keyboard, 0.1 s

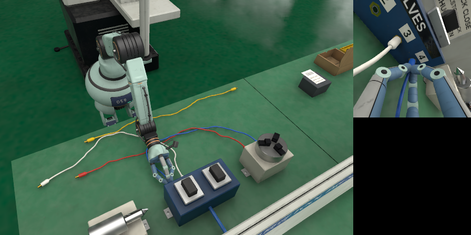R -5 901 475, 41 25 -88, -74 -47 -48, 1, tips 0 -9 146, 3 3 144, -9 7 147. Base. Camera 951, 2 74 67, 100 -3 0

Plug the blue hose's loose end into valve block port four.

> x1 thumb 0 -4 2 index 2 1 2 middle -4 2 2
